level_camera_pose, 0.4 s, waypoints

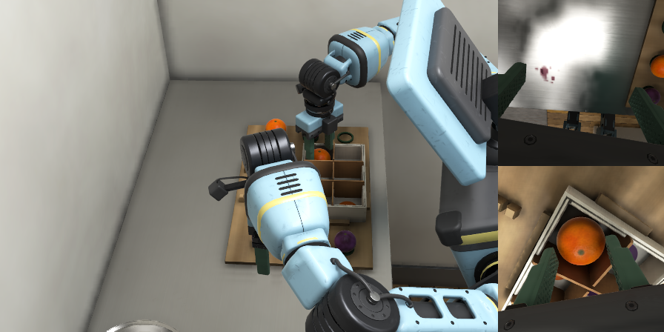R 105 1092 1279, 1 100 -1, 78 0 63, 52. L -16 916 826, 0 100 0, 25 0 97, 110. Base. Camera 2074, -4 66 75, 100 6 0
R526773570501600499578500563052 L496729457500600500525500597110 B500500500

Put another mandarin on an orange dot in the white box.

R520764577500600500577500563074
